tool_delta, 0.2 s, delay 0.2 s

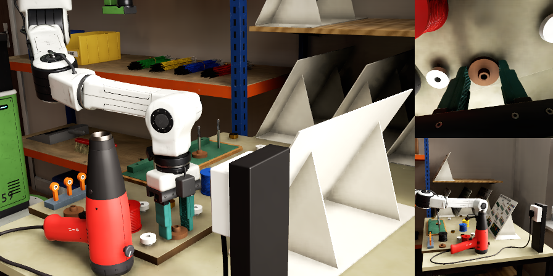R -74 451 930, 0 100 0, 74 0 67, 43. Base. Camera 484, -1 28 96, 100 3 0

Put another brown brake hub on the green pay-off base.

R500501498500500500490 B500500500
